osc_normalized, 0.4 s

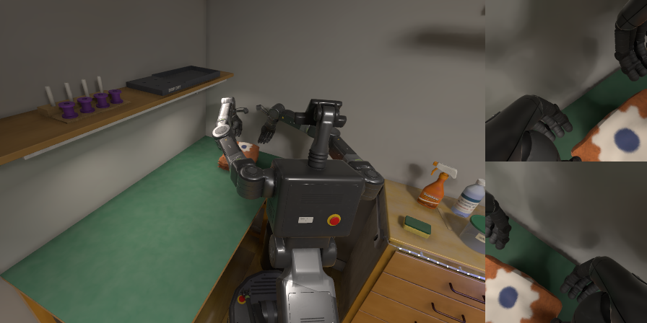R 645 88 132, -23 40 -89, 89 -28 -36, 35, tips 15 22 124, 21 72 125, 4 72 125, -12 72 122, -28 74 109. L 710 225 131, -20 3 -98, -84 51 19, 34, tips 15 -22 124, 21 -71 125, 4 -72 125, -12 -72 122, -28 -74 109. Base. Camera -639 358 776, 84 -12 -52, -9 -99 8

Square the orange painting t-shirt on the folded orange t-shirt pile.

[-0.124, -0.013, 0.046, -0.106, -0.119, 0.067, 0.27, 0.000, 0.000, 0.000, 0.000, 0.000, 0.000, 0.000, 0.000, 0.000, 0.000, 0.000, 0.000, 0.000, 0.000, 0.000, -0.084, 0.055, 0.055, -0.043, -0.063, -0.047, 0.29, 0.000, 0.000, 0.000, 0.000, 0.000, 0.000, 0.000, 0.000, 0.000, 0.000, 0.000, 0.000, 0.000, 0.000, 0.000, 0.000, 0.000, 0.000]
